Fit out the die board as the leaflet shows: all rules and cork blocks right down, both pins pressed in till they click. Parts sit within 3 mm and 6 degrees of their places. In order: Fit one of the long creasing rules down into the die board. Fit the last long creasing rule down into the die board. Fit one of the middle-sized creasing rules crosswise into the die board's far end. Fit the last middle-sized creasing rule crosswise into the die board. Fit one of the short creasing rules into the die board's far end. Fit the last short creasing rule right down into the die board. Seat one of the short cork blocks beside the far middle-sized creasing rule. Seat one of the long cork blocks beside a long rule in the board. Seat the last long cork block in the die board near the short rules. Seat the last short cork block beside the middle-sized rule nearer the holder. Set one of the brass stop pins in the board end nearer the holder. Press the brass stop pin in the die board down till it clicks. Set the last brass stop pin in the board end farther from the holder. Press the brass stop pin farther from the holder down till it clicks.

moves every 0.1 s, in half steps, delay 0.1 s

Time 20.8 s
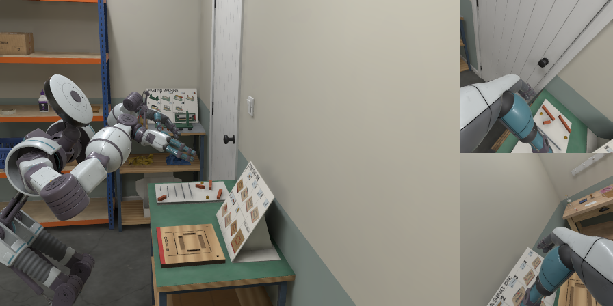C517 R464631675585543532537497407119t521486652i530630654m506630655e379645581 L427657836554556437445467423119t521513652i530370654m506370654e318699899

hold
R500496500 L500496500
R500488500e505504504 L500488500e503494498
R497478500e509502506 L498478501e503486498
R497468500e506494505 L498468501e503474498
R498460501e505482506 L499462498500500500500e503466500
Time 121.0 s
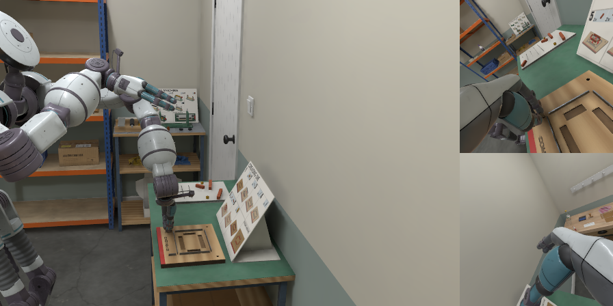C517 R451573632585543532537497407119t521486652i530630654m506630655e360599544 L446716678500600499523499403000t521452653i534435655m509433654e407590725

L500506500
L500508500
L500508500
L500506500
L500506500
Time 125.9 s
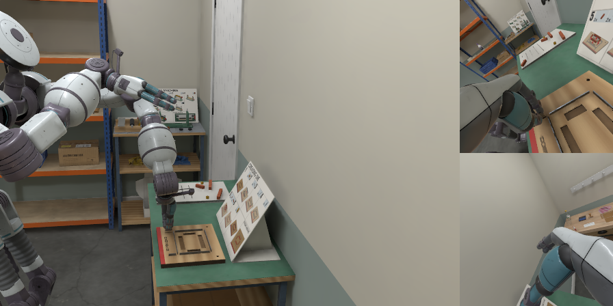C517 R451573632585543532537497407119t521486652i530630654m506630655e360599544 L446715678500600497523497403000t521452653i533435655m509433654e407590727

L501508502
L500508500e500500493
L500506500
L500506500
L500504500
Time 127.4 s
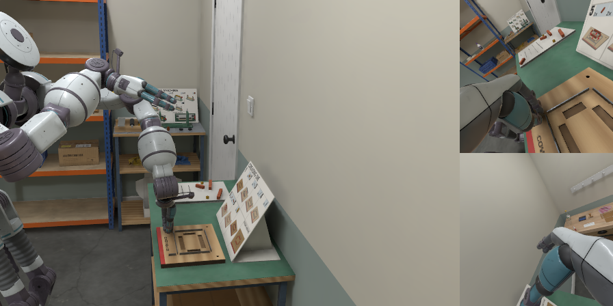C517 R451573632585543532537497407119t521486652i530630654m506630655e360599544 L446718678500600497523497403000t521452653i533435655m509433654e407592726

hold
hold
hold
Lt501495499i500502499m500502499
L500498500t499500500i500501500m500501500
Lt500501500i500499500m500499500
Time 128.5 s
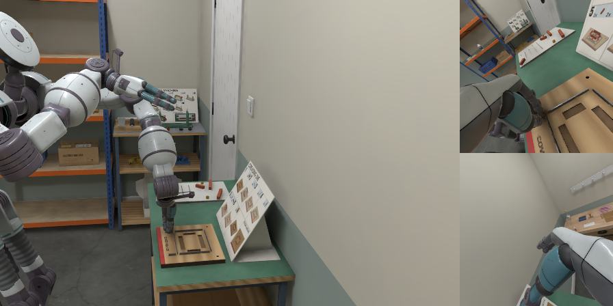C517 R451573632585543532537497407119t521486652i530630654m506630655e360599544 L447718678500600497523497403004t521455653i534432655m509430654e407591726

hold
Lt500501500m500498500
hold
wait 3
L500492500
L500482500
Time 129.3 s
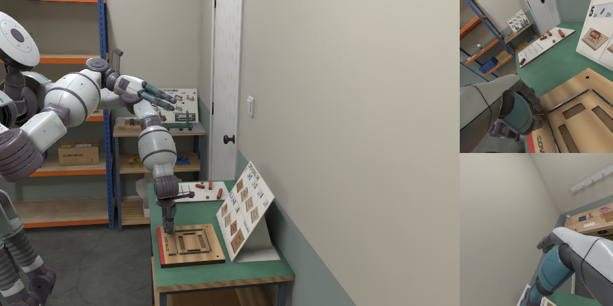C517 R451573632585543532537497407119t521486652i530630654m506630655e360599544 L446718678500600497523497403012t521459653i534426655m509426654e407591726

L500472500
L497472500
L499476498
L500482500e498484497
hold
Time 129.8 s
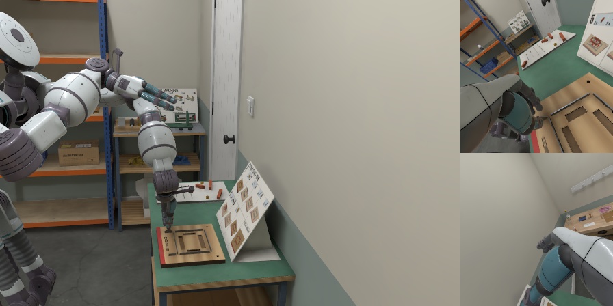C517 R451573632585543532537497407119t521486652i530630654m506630655e360599544 L446712678500600497523497403012t521459653i534426655m509426654e407587727

hold
hold
hold
hold
hold
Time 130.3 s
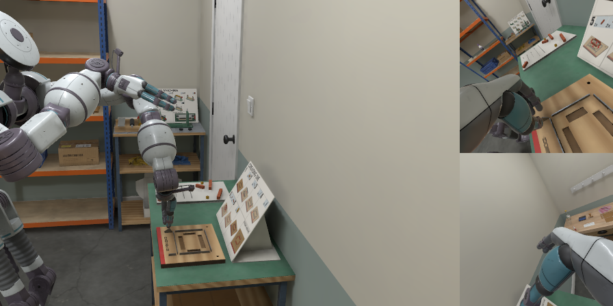C517 R451573632585543532537497407119t521486652i530630654m506630655e360599544 L446711678500600497523497403012t521459653i534426655m509426654e406586727

Lt501501500i500497500m500501500
Lt500512502i499483503m499508493
Lt500532503i497465503m498521470
Lt500542500i490454498m499520451
Lt501540496i491464495m500507453
Lt501526495i493480495m502500473
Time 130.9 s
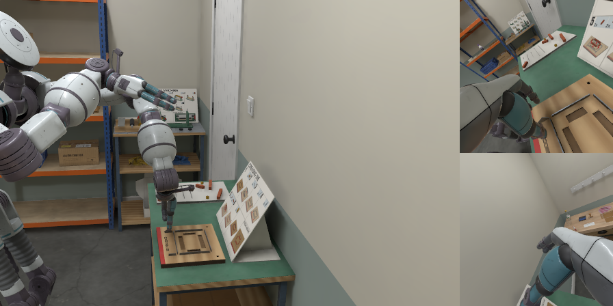C517 R451573632585543532537497407119t521486652i530630654m506630655e360599544 L446711678500600497523497403048t521488656i530391658m507447622e406586727

Lt500513497i496493497
Lm501500496
Li499499500m500499497
hold
hold
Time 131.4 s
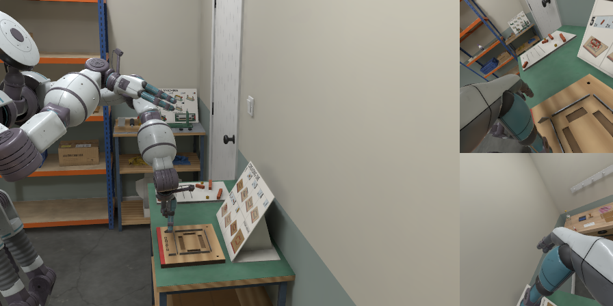C517 R451573632585543532537497407119t521486652i530630654m506630655e360599544 L446711678500600497523497403085t521514652i522370652m509446594e406586727

hold
hold
L497500500501514502500t500492502i500502501e503506510
L496500498501528504500t500489502i499506502e505514524
L496502498499538506500t500487501i499509502e507524537
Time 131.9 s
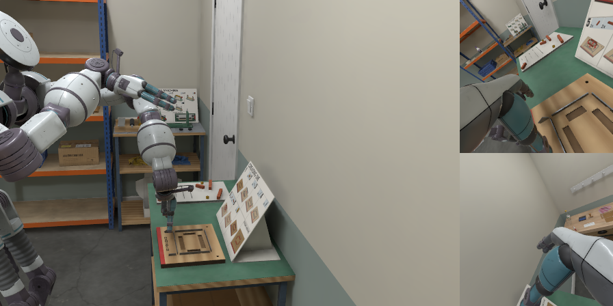C517 R451573632585543532537497407119t521486652i530630654m506630655e360599544 L446711678499600498517498401080t521510653i522372653m509446593e407586727

L500500500499540506500t500488500i500509501e506530545
L497502500499540506500t500490500i500510500e506538545
L497502500502538506500t500490500i500509500e505540544
L499502498502538506500t500490500i500510500e504542542
L500502497502540506500t500489500i500510500e501542542
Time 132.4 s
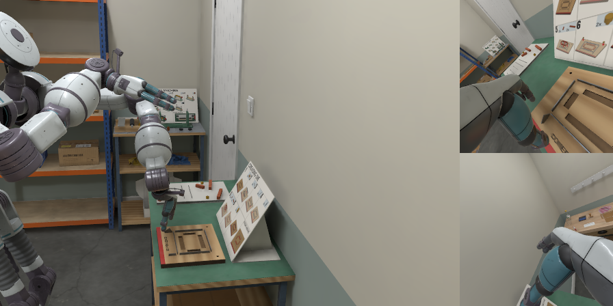C517 R451573632585543532537497407119t521486652i530630654m506630655e360599544 L445711678492600500482498402054t521491653i521388655m509446593e408594738

L500500497502540503500t500490500i500510500e499532536
L497502500502538503500t500491500i500510500
L497502500504538505500t500492500i500510500e500504517
L498500497504538505500t500492500i501510500e499512523
L498502497504540505500t500491500i501511500
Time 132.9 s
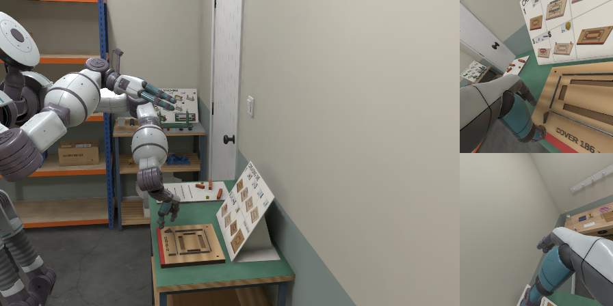C517 R451573632585543532537497407119t521486652i530630654m506630655e360599544 L445711678488599506450499414031t521477653i521405655m509446593e408600745

L499502498504540505500t500491500i501511500
L500500497504538505500t500490500i501511500e500494513
L498502497505538504500t500490500i501506500e498514524
L498502497505540504500t500496500i501506500
L499500498505540504500t500496500i500505500e497512527
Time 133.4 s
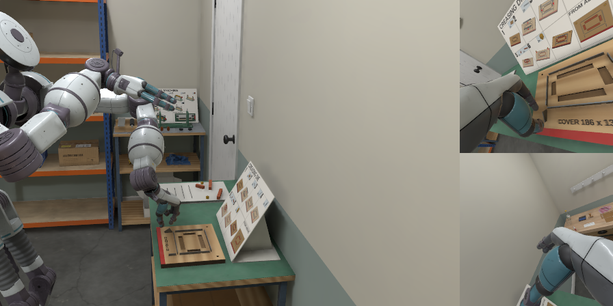C517 R451573632585543532537497407119t521486652i530630654m506630655e360599544 L445712677488598516420500439009t521462654i524420655m509446593e408602751

L499500498505538504500t500497499i500505499e497516530
L497502500507538502500t500499500i500502500
L496500498506538501500t500499500e497502522
L498500497506538501500e494512529
L496502498507538502500
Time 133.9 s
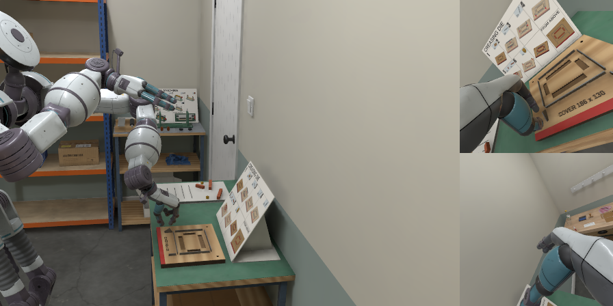C517 R451573632585543532537497407119t521486652i530630654m506630655e360599544 L444711677492597524406500467005t522460653i524424655m509446593e408604755

L497504500507540502500
L496500498506540501500
L496502498506538501500
L494500499507538500500
L497500500507538500500e499478516
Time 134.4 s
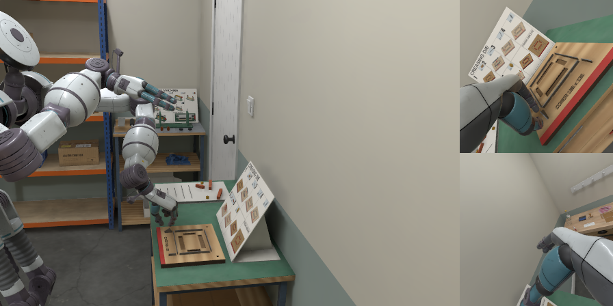C517 R451573632585543532537497407119t521486652i530630654m506630655e360599544 L444712677501595532400500501004t522460653i524424655m509446593e407603760

L497500500506540498500
L496502501506540498500
L494500499506538498500e496478518
L494500499506538498500
L496500501506538498500e496476518
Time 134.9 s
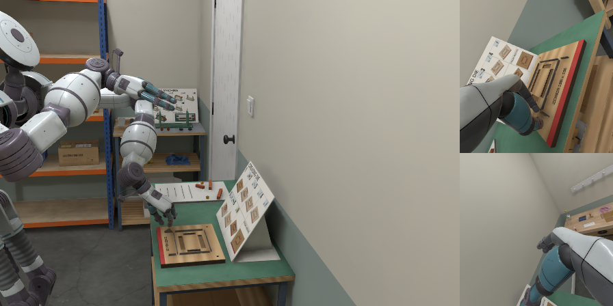C517 R451573632585543532537497407119t521486652i530630654m506630655e360599544 L443711677515592536407501536004t522460653i524424655m509446593e407598764

L494504502504538499500
L496500501505540496500e493506540
L496500501505540496500e490516547
L494504502505538496500
L498500501505538496500e488506541
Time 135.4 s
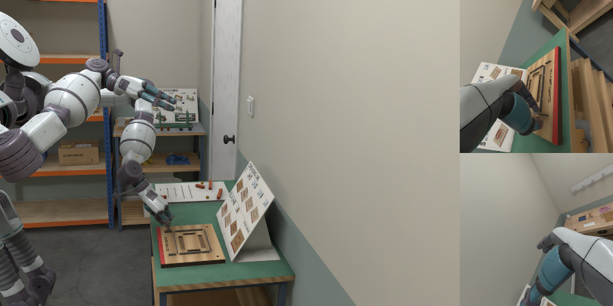C517 R451573632584543532537497407119t521486652i530630654m506630655e360599544 L443712677530590533425500566004t522460653i524424655m509446593e405596771

L496502501505540496500e484518549
L494502502502540496500
L495502504502538496500
L495502504504538495500e487502537
L496502501504540495500e485514544
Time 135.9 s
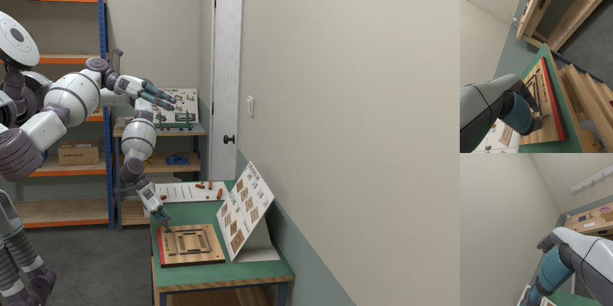C517 R451573632585543532537497407119t521486652i530630654m506630655e360599544 L442712677544587524452500588004t522460653i524424655m509446593e402597781

L494504502501538494500
L497506502499532496500
L500508503500524497500
hold
L500502500500504500500
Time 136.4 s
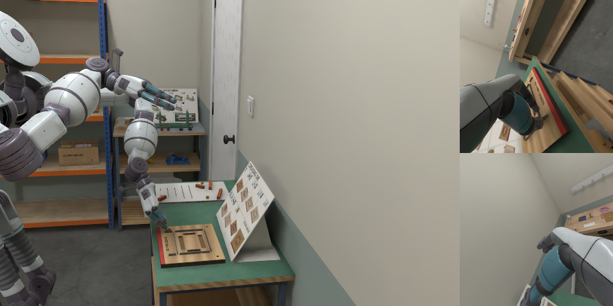C517 R451573632585543532537497407119t521486652i530630654m506630655e360599544 L442713677553584512478500598004t522460653i524424655m509446593e399599789

hold
hold
hold
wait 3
L506504501
L511510502
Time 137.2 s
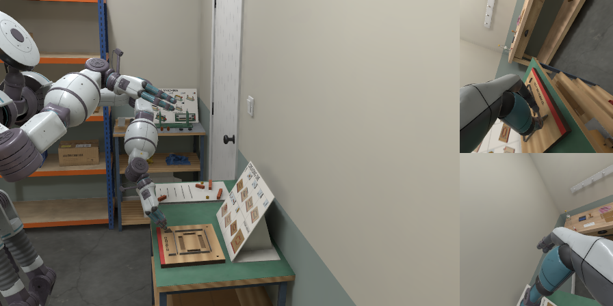C517 R451573632585543532537497407119t521486652i530630654m506630655e360599544 L442713677553584512479500598004t522460653i524424655m509446593e399599789

L514514502
L514514502
L511512502
L507510502
L503510500e502506499
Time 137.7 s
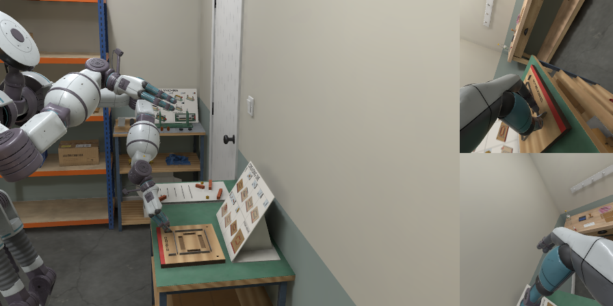C517 R451573632585543532537497407119t521486652i530630654m506630655e360599544 L445716677552584512479500598004t522460653i524424655m509446593e400601789

L503510500e500506497
L504508499e500506497
L506504501e500504500
L503506500e500504500
L503504500e500504500
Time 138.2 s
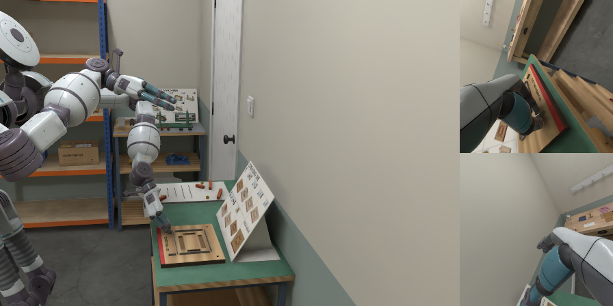C517 R451573632585543532537497407119t521486652i530630654m506630655e360599544 L446718677552584512479500598004t522460653i524424655m509446593e400603788

hold
hold
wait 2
Lt500496500i501504500
Lt500495500i501506500
Lt500495500i501507500
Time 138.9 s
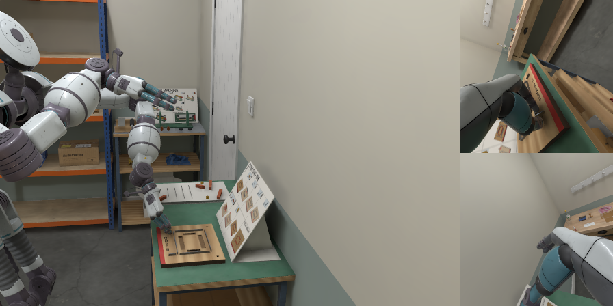C517 R451573632585543532537497407119t521486652i530630654m506630655e360599544 L446718677553584512479500598003t522459653i524424655m509446593e400603788

Lt500495500i501507500
L501502502t500495500i501507500
Lt500495500i501506499
Lt500498499i501506498
Lt500494498i501507498m500500498
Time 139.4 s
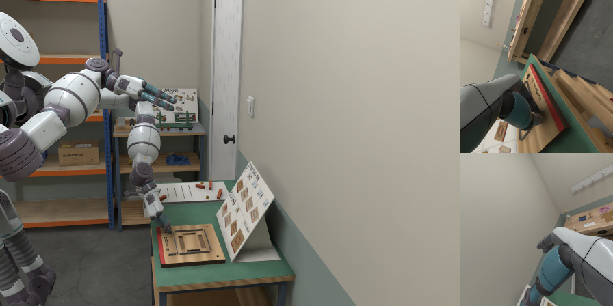C517 R451573632585543532537497407119t521486652i530630654m506630655e360599544 L446718677553584512479500598000t522452654i525433656m509446593e400603788

Lt501489496i502509497m500501496
Li501507498
Li501508497m500500496
Lm500500496
Lm500500496e490530520
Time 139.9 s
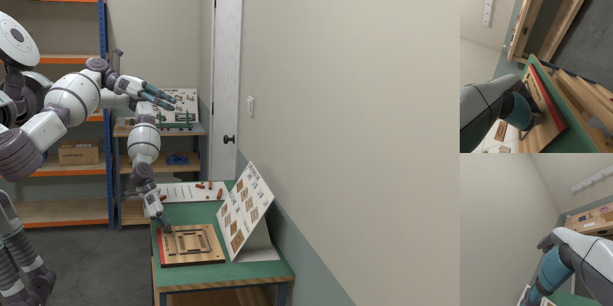C517 R451573632585543532537497407119t521486652i530630654m506630655e360599544 L446718677553584512479500598000t522452653i525434655m509446588e400603788

Li502510497m500500496e484550532
L498502501m500500496e481556534
L500500500e504488492
Lm500500497e510466480
hold
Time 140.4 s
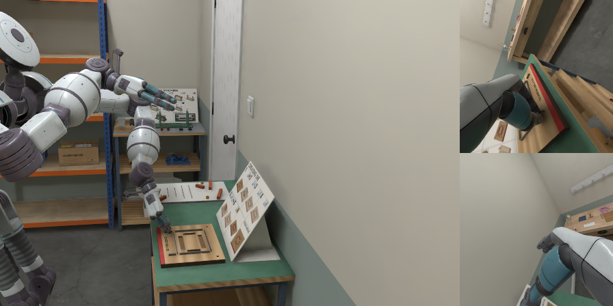C517 R451573633585543532537497407119t521486652i530630654m506630655e360599544 L446718678553584512479500598000t522451653i525433656m509446582e398606791

Lm500499498
hold
Lm500498498
hold
hold
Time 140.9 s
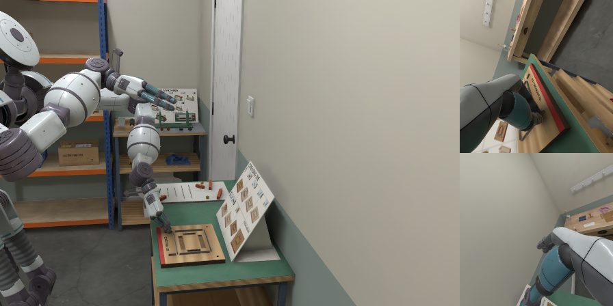C517 R451573632585543532537497407119t521486652i530630654m506630655e360599544 L446718677553584512479500598000t522451653i525434656m509445579e398607790

Lt501492497
Lt501494498i500507498
Lt501496499i500505499m500501502
Lm500501504
Lm500501504
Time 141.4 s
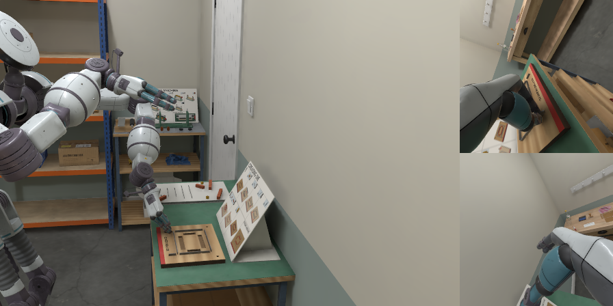C517 R451573632585543532537497407119t521486652i530630654m506630655e360599544 L446718677553584512479500598000t522452653i525434656m509444579e398607790

Lt501494498
L500498500500500503500
L501496502498500507500
L504494502496500518500
L507494502495500526500
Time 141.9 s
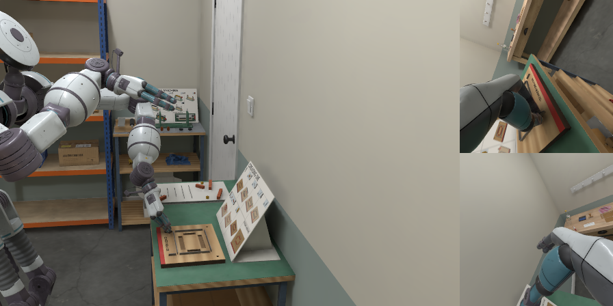C517 R451573632585543532537497407119t521486652i530630654m506630655e360599544 L446718677551585511479500598000t522453653i525434655m509445582e399605790

L508492501494500532500t501493498m500500501
L508496501493500535500t501492498i501505499
L508498501492500536500t501491497i501506498m500500499
L513498500491498532500t501490497i501508497m500500497e520404406
L514496499493498520500i501510497e514424415
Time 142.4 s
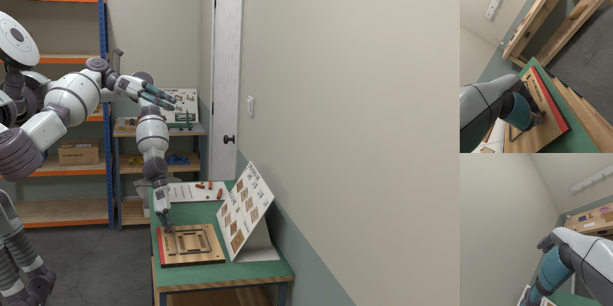C517 R451573632585543532537497407119t521486652i530630654m506630655e360599544 L447718677526596506479500598000t522451653i525433656m509445583e402588780

L507498500496500515500m500499497e508448434
L500502503498502514500t501495499i501507498
L501502504498500514500t502496499i501504499m500500501e503490478
L502504506500500513500m500501503e502504493
L506504505500500517500t501494498m500501503
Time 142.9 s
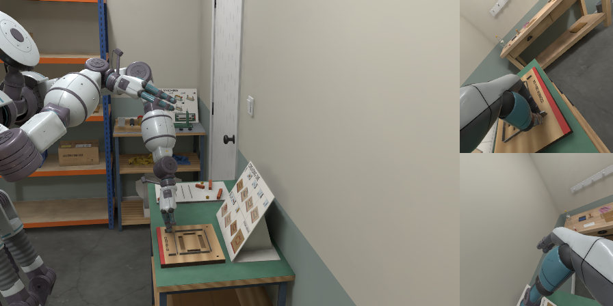C517 R451573632585543532537497407119t521486652i530630654m506630655e360599544 L448718677512599501479501598000t522452653i525435655m509444579e404576766

L509504506498500521500m500500502e503516498
L507506502497500520500e503520500
L504506502497498512500m500500501
L503502500i501505498
hold
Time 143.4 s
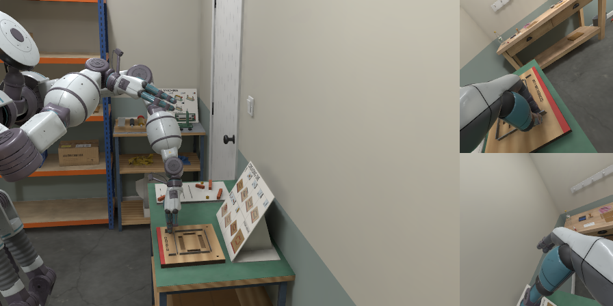C517 R451573632585543532537497407119t521486652i530630654m506630655e360599544 L449719678498600500479500598000t522452653i525433656m509445583e405580766

Li501506498
Lt501494498i501507498m500500499
Lt501492498i501509498m500500498
Li501510497m500499497
Lt501490497i501510497
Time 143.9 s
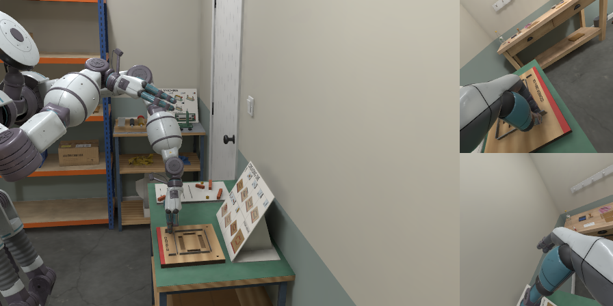C517 R451573632585543532537497407119t521486652i530630654m506630655e360599544 L449719678498600499478500598000t522451653i525433656m509445582e405580766

Lm500499498
hold
Lt501492497i501508497
Lt501491497i501509497
Lt501492497i501508497
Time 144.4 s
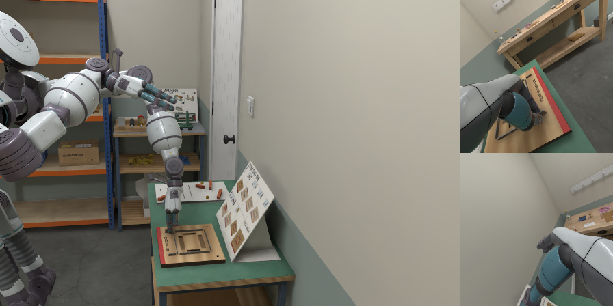C517 R451573632585543532537497407119t521486652i530630654m506630655e360599544 L449719678497600499478500598000t522451653i525433656m509444579e405580766

Lt501497499i501504499
L501500502t500501500i500501500
Li500499500
Lt500501500
Li500499500
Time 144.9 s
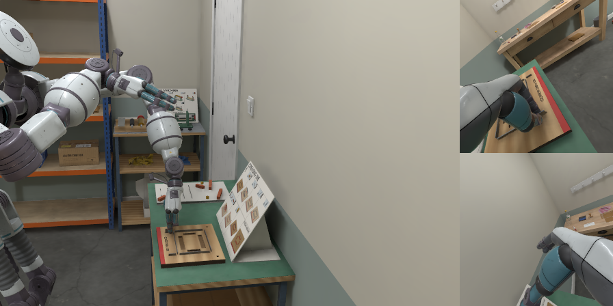C517 R451573632585543532537497407119t521486652i530630654m506630655e360599544 L449719678497600499478500598000t522453653i525433656m509444579e405580766

Lt500501500i499494501
Lt500505500i498486501m500501503
Lt500507500i498485499m500501507
Lt500505500i499488498m500500507
Lt500501500i500497498m500499505
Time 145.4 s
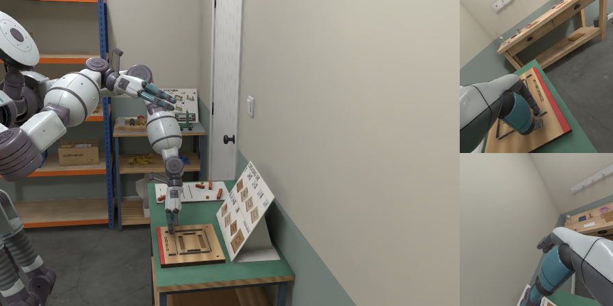C517 R451573632585543532537497407119t521486652i530630654m506630655e360599544 L449719678498600499478500598005t522460653i523423655m509445584e404580766

Lt499498500i500503500m500500503
Li500505501m500500503
Lm500500503
Li500499500m500501505
Li500501500m500500502
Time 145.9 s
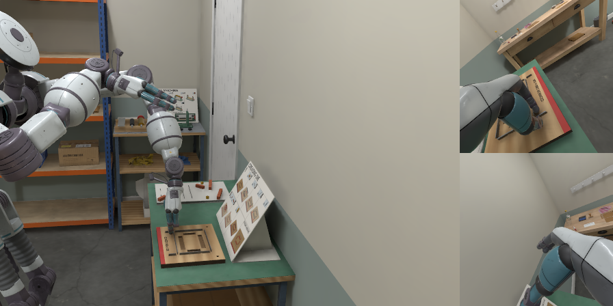C517 R451573632585543532537497407119t521486652i530630654m506630655e360599544 L449719678498600499478500598003t521459653i524425655m509444590e405580766

Lm500501502
hold
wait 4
L500490500t501502500i500498500
L498478501t500506500i499494499
L498468507t500509500i499490500
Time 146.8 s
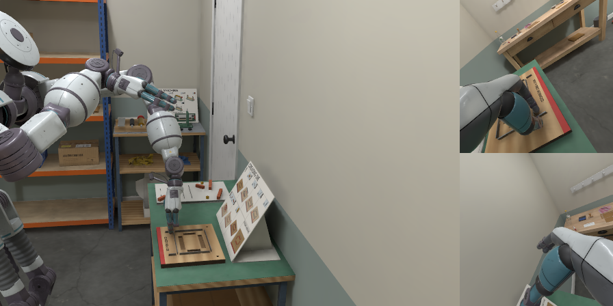C517 R451573632585543532537497407119t521486652i530630654m506630655e360599544 L449717678497600499478500598004t521460654i524424655m509446593e404579766

L495468516t500511500i499489500
L491472529501494504500t500511500i498489500
L490476537499488508500t500511500i498490500e487482540
L491480542497478512500t500511500i499489500e485492554
L489486546495472516500t500510500i499491500
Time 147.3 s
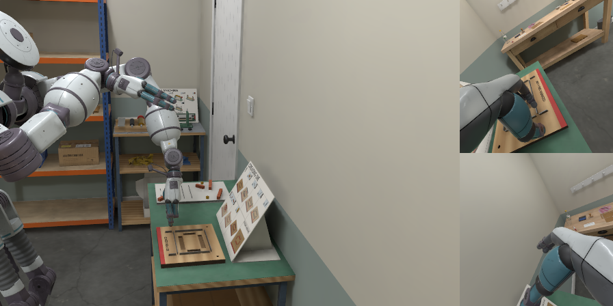C517 R451573632585543532537497407119t521486652i530630654m506630655e360599544 L447710684494600499473500596029t521476654i522408655m509446593e402572771

L491486544492468516500i500494500
L488490544492468516500e480502557
L488494544490468517500e478508564
L489492546490468517500e475508563
L487496547489468516500
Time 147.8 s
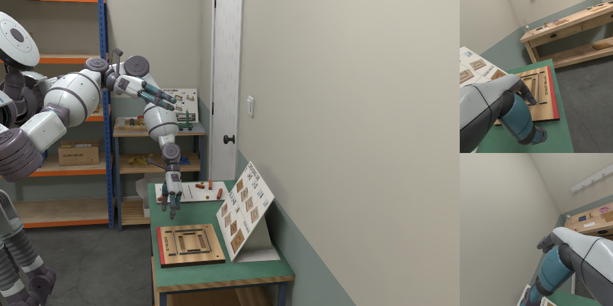C517 R451573632585543532537497407119t521486652i530630654m506630655e360599544 L444707695482598488447500585040t521484654i521400655m509446593e397572786

L489494546488468514500
L486498545488468514500
L484496546488468514500
L487494547487468512500
L486496548486468511500
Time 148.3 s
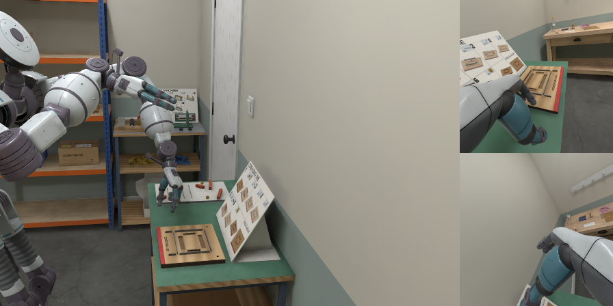C517 R451573632585543532537497407119t521486652i530630654m506630655e360599544 L440705707475593472425500566040t521484654i521400655m509446593e390575803

L486498548484468509500
L486498548484468509500
L484500546483468510500
L484500546483468507500
L482502546482468506500
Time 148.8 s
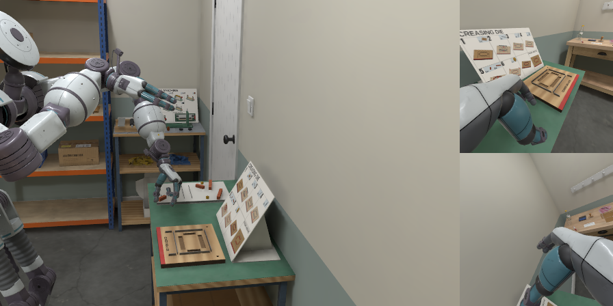C517 R451573632585543532537497407119t521486652i530630654m506630655e360599544 L437705718478585453409499541040t521484654i521400655m509446593e377583822

L483500545482468506500
L483500547481468504500
L483500545480468503500
L482504546481468501500
L482502546481468501500e406574555
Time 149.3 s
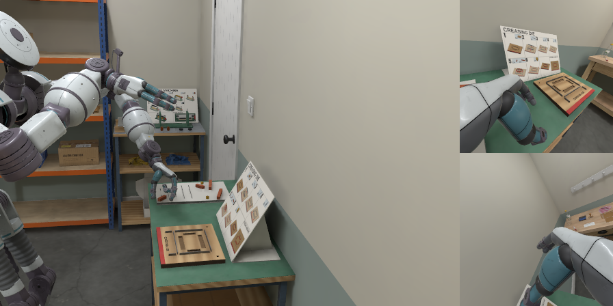C517 R451573632585543532537497407119t521486652i530630654m506630655e360599544 L433704729491575435401500514040t521484654i521400655m509446593e357599842

L482500546483468500500e407566546
L481502544484468499500e411560538
L482500543489466498500
L481502544494466499500
L481502541499468498500
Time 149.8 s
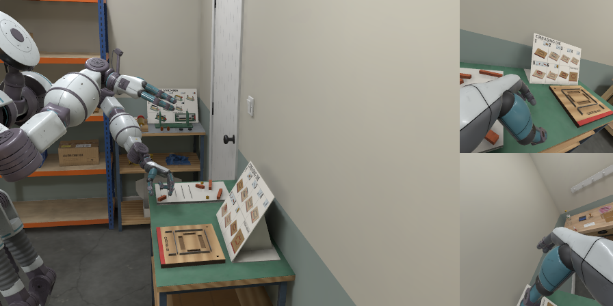C517 R451573632585543532537497407119t521486652i530630654m506630655e360599544 L430704741511567427401500485040t521484654i521400655m509446593e335613853

L483504540500468500500
L483504540500468500500
L483504540500468500500
L481504539500468500500
L481506539500468500500
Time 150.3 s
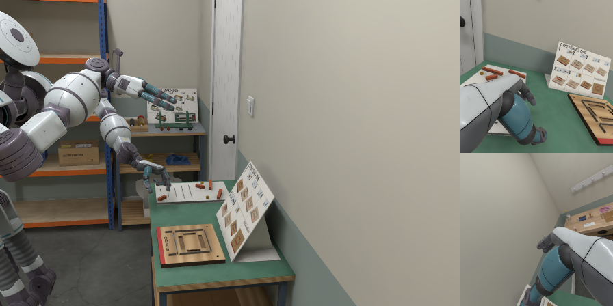C517 R451573632585543532537497407119t521486652i530630654m506630655e360599544 L426705752531567433409500458040t521484654i521400655m509446593e324616857

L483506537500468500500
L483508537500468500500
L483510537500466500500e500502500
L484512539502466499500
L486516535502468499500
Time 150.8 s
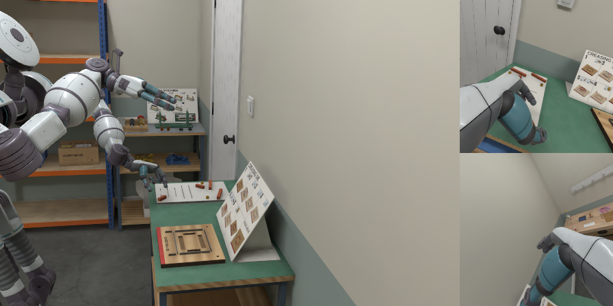C517 R451573632585543532537497407119t521486652i530630654m506630655e360599544 L422706763550567444426500433040t521484654i521400655m509446593e320617858

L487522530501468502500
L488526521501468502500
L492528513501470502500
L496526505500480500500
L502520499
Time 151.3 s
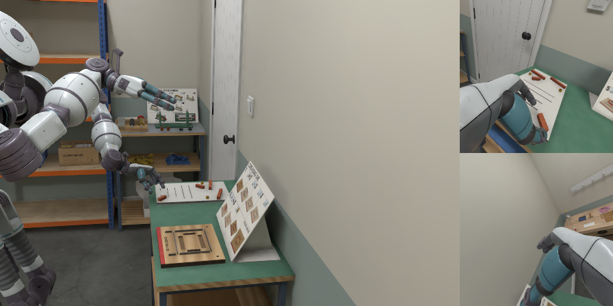C517 R451573632585543532537497407119t521486652i530630654m506630655e360599544 L420712771563567460446500416041t521484654i521400655m509446593e323622856

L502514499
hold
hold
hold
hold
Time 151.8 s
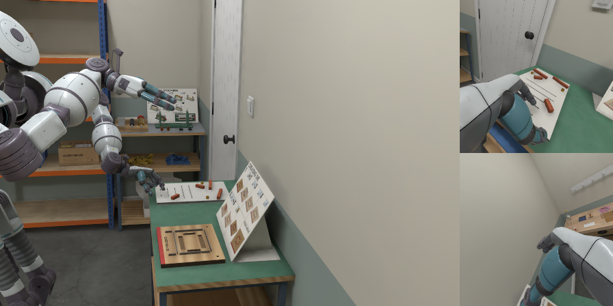C517 R451573632585543532537497407119t521486652i530630654m506630655e360599544 L420714771563567461448500415041t521484654i521400655m509446593e325624855

hold
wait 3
L510496503
L520494507
L534488515500504500500
L543484521500510500500
